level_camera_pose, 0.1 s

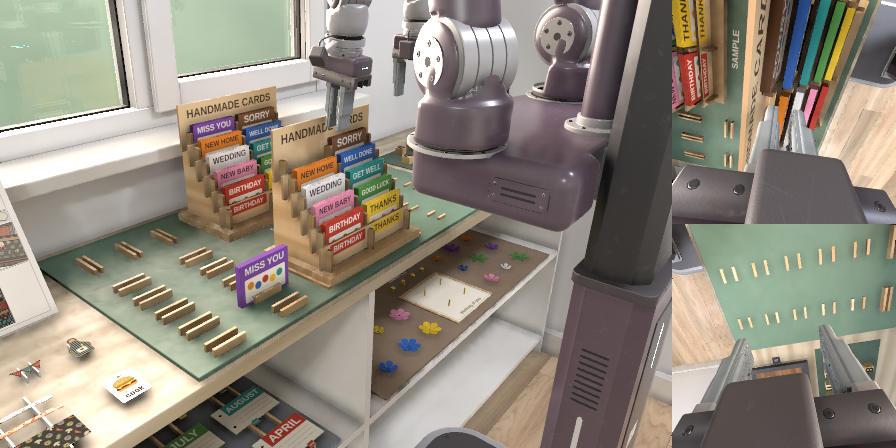R 176 269 1298, -1 100 0, -76 0 65, 70. L 5 268 1040, -8 99 7, 76 11 -64, 14. Base. Camera 1289, 0 42 91, 100 -1 0
R544567575499600500424500565070 L501567510492599507576511436014 B500500500

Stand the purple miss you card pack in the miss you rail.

R544567574499600500424500565070 L493567500494600505576507436014
